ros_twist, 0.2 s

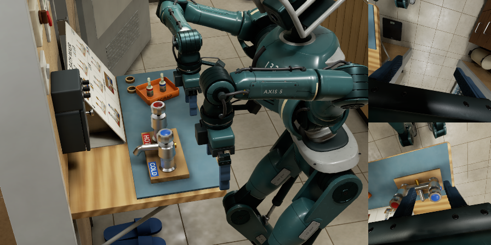R 344 15 249, 0 0 -100, 1 100 0, 58. L 371 466 395, 0 0 -100, 0 100 0, 110. Base. Camera 601 1456 1263, -13 -80 -59, -98 19 -4

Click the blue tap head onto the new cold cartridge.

finished: true
